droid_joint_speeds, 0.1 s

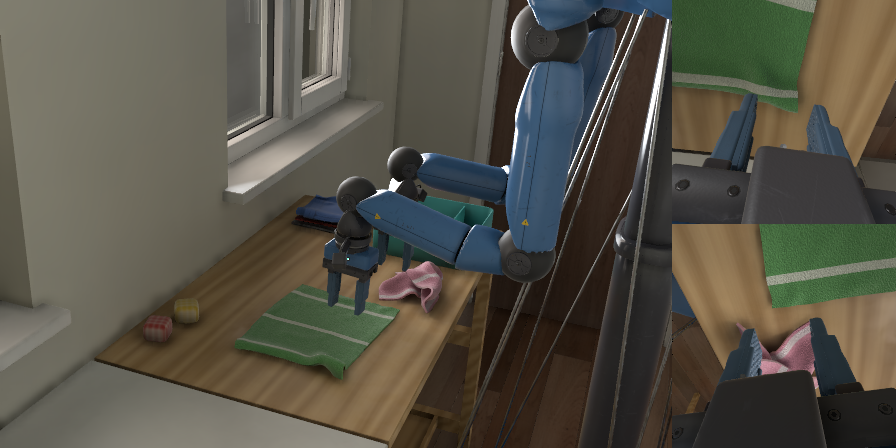R joints -34 1 102 -2 -101 -59, 385 -13 136, 4 0 -100, 100 6 4, 46. L joints 0 -8 111 0 -101 -91, 393 214 137, 4 0 -100, -100 3 -4, 47. Torso joints 782. Base. Camera -154 1469 875, 39 -84 -39, -90 -43 4

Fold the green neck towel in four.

[-0.01, -0.02, -0.01, 0.00, 0.03, 0.01, 0.51, -0.01, -0.02, -0.01, 0.00, 0.03, 0.01, 0.50, -0.092, 0.000, 0.000, 0.00]
